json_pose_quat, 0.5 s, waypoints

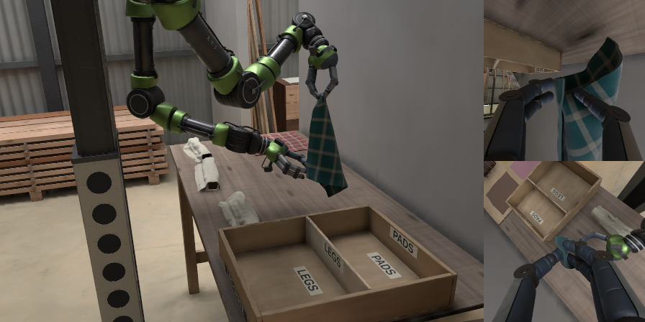R 545 -56 393, -22 -43 -87, -75 65 -13, 0, tips 0 -7 146, 12 6 147, -12 5 147. L 500 -38 151, 59 -70 -41, 77 64 0, 30, tips 0 24 146, 12 -23 147, -12 -23 147. Base. Camera -19 -1272 685, 23 91 -35, 96 -26 -4
{"right": {"position": [0.545, -0.056, 0.393], "rotation": [0.195, 0.386, -0.888, 0.160], "gripper": 0.000, "thumb": [0.000, -0.007, 0.146], "index": [0.012, 0.006, 0.147], "middle": [-0.012, 0.005, 0.147]}, "left": {"position": [0.500, -0.038, 0.151], "rotation": [0.493, 0.355, 0.761, -0.230], "gripper": 0.030, "thumb": [0.000, 0.024, 0.146], "index": [0.012, -0.023, 0.147], "middle": [-0.012, -0.023, 0.147]}, "base": [0.000, 0.000, 0.000]}

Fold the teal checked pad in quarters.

{"right": {"thumb": [0.000, 0.009, 0.139], "index": [0.012, -0.005, 0.141], "middle": [-0.012, -0.007, 0.141]}, "left": {"position": [0.501, -0.040, 0.152], "rotation": [0.494, 0.355, 0.760, -0.229], "gripper": 0.023, "thumb": [0.000, 0.019, 0.146], "index": [0.012, -0.019, 0.147], "middle": [-0.012, -0.019, 0.147]}}
